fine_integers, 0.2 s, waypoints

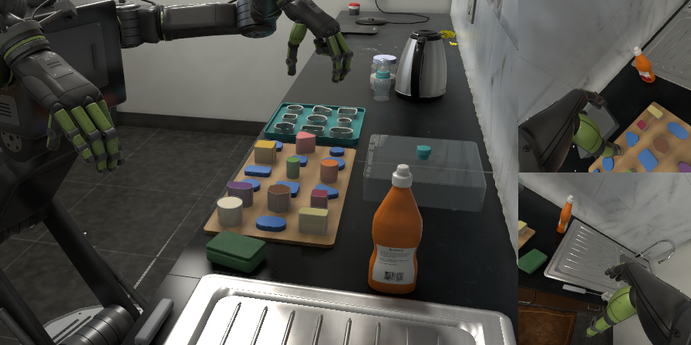R 452 -332 289, 0 0 -100, 100 0 0, 96, tips 15 -12 123, 21 106 124, 4 106 125, -13 107 122, -28 104 102. L 579 149 296, 0 0 -100, -100 -4 0, 80, tips 15 1 124, 23 -92 126, 6 -95 125, -10 -40 66, -21 -39 60. Base. Camera 1033 -844 602, -46 78 -43, 87 50 -1
45195,-33176,28936,-22184,-22180,-12,9600,1499,-1204,12307,2110,10564,12424,397,10632,12533,-1253,10668,12163,-2813,10436,10223,57876,14881,29602,-22645,21746,29,7971,1532,121,12439,2317,-9169,12557,591,-9531,12528,-1002,-4029,6638,-2105,-3863,5984,0,0,0

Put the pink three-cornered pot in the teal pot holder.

45148,-33073,28994,-22188,-22189,-2,9600,1492,-1200,12307,2112,10562,12425,393,10631,12533,-1256,10666,12164,-2815,10434,10224,55652,18958,26705,-23023,21350,45,5913,1532,-1079,12439,2417,-8069,12557,591,-8331,12528,-1009,-4052,6626,-2073,-3855,5990,-3,0,-2
